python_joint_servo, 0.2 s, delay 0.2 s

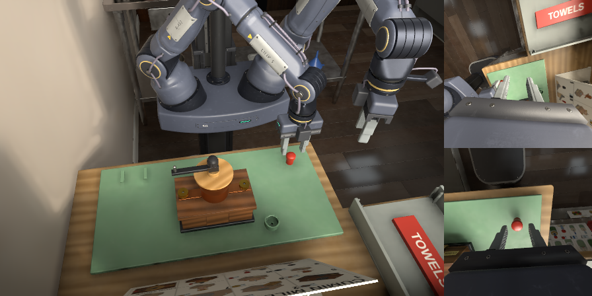R joints -59 57 -19 82 2 58 45, 391 151 70, 0 0 -100, -1 100 0, 45. L joints -10 25 -5 73 -18 84 -103, 511 247 243, 0 0 -100, 94 -34 0, 36. Torso joints 512. Base. Camera 977 -151 758, -67 11 -74, 17 99 0
right.servo_j([-1.034, 0.987, -0.323, 1.435, 0.037, 1.006, 0.779])
right.gripper.move(0.045)
left.servo_j([-0.173, 0.432, -0.096, 1.280, -0.311, 1.463, -1.796])
left.gripper.move(0.036)
torso.move(0.512)
base.move(0.000, 0.000, 0.000)

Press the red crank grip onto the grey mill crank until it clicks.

right.servo_j([-1.033, 0.983, -0.324, 1.442, 0.036, 1.003, 0.777])
left.servo_j([-0.177, 0.435, -0.094, 1.278, -0.311, 1.463, -1.790])
